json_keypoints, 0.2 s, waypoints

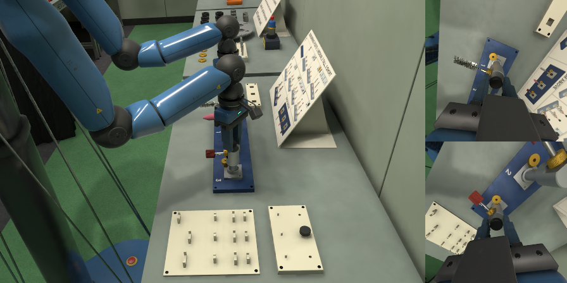R 482 -99 129, 0 0 -100, 78 63 0, 31. L 548 153 153, 0 0 -100, 100 -7 0, 31. Base. Camera 257 -886 707, 17 80 -57, 97 -24 -5
{"right": {"points": [481.7, -99.0, 249.5, 461.7, -115.0, 129.4, 501.8, -82.7, 129.5]}, "left": {"points": [547.9, 153.4, 272.7, 573.7, 151.1, 152.7, 522.5, 154.9, 152.6]}, "base": [0.0, 0.0, 0.000]}

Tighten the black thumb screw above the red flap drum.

{"right": {"points": [481.1, -99.2, 249.6, 460.9, -115.0, 129.6, 501.3, -83.0, 129.6]}, "left": {"points": [548.2, 153.3, 273.7, 574.0, 150.9, 153.8, 522.8, 155.1, 153.7]}, "base": [0.3, -0.3, 0.000]}
